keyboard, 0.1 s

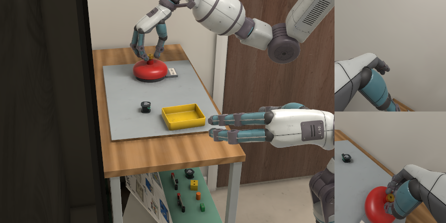R -57 593 1401, 0 100 -2, -93 -1 -37, 24, tips 21 35 152, 34 78 153, 8 81 154. L 149 442 725, -63 33 70, 77 16 62, 119, tips 21 13 152, 30 -130 154, 6 -130 154. Base. Camera 684, 0 51 86, 100 0 0

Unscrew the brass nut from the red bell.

R> e11 z2 thumb 0 0 1 index 0 1 0
